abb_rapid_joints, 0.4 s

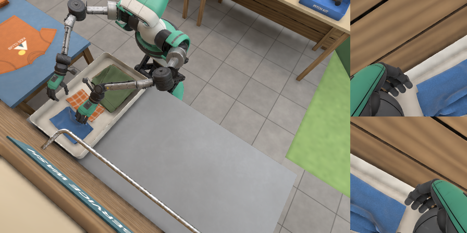R joints 120 37 -115 83 71 -37 60, 708 -129 158, 21 18 -96, 97 7 22, 50, tips 15 15 124, 21 79 125, 4 79 125, -13 80 121, -27 82 109. L joints 122 28 -117 85 62 -45 81, 695 69 159, 23 -15 -96, -97 -6 -22, 51, tips 15 -14 124, 21 -79 125, 4 -80 125, -13 -80 122, -28 -82 109. Torso joints 194. Base. Camera 749 725 1234, -34 -23 -91, -66 75 6
T_ROB_R: MoveAbsJ [119.5,36.9,-115.3,82.6,71.4,-36.9,59.8], vmax, fine, tool0;
T_ROB_R: g_MoveTo 49.6;
T_ROB_R: Set_thumb [14.7,14.7,124.5];
T_ROB_R: Set_index [21.0,79.2,125.4];
T_ROB_R: Set_middle [3.7,79.4,125.4];
T_ROB_R: Set_ring [-12.6,79.8,121.4];
T_ROB_R: Set_little [-27.4,82.0,109.3];
T_ROB_L: MoveAbsJ [121.8,27.9,-117.3,84.9,62.2,-45.4,81.5], vmax, fine, tool0;
T_ROB_L: g_MoveTo 50.9;
T_ROB_L: Set_thumb [14.8,-13.8,124.1];
T_ROB_L: Set_index [21.2,-79.5,125.2];
T_ROB_L: Set_middle [3.8,-80.0,125.2];
T_ROB_L: Set_ring [-12.6,-80.1,121.5];
T_ROB_L: Set_little [-28.0,-82.4,109.2];
Set_torso [194.5];
Set_base [0.0,0.0,0.0];

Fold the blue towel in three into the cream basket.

T_ROB_R: MoveAbsJ [123.8,42.6,-115.1,91.6,59.4,-37.2,69.5], vmax, fine, tool0;
T_ROB_R: g_MoveTo 60.6;
T_ROB_R: Set_thumb [14.7,9.8,124.5];
T_ROB_R: Set_index [21.0,84.0,125.4];
T_ROB_R: Set_middle [3.7,84.0,125.4];
T_ROB_R: Set_ring [-12.6,84.8,121.4];
T_ROB_R: Set_little [-27.8,86.7,109.3];
T_ROB_L: MoveAbsJ [126.0,32.7,-116.4,93.2,53.5,-47.8,87.5], vmax, fine, tool0;
T_ROB_L: g_MoveTo 61.1;
T_ROB_L: Set_thumb [14.7,-9.4,124.1];
T_ROB_L: Set_index [21.3,-84.2,125.2];
T_ROB_L: Set_middle [3.7,-84.4,125.2];
T_ROB_L: Set_ring [-12.6,-84.8,121.6];
T_ROB_L: Set_little [-26.8,-86.9,109.2];
Set_base [0.0,-0.1,0.0];
